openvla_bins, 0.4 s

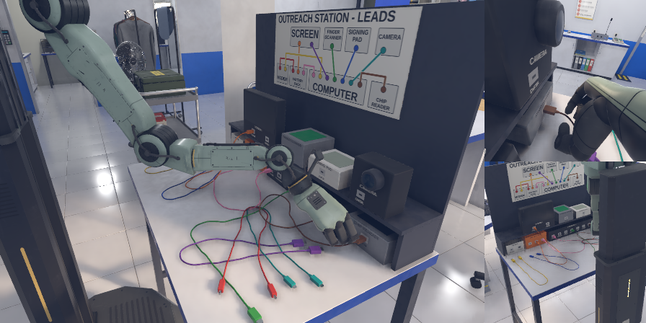R 263 195 801, 44 74 50, 38 36 -86, 10, tips 22 36 128, 23 77 130, 8 53 89, -13 48 80. Camera 566, -1 -91 -42

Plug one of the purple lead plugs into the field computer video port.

56 132 144 131 161 145 23 128 128 128 128 128 128 128 128 128 128 128 128
